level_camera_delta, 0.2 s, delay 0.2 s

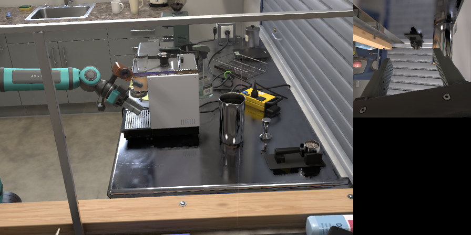R -184 765 1500, 82 54 -20, 8 24 97, 63. Base. Camera 959, -2 47 88, 100 5 0

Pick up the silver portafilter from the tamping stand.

R631488433498514510500 B500500500
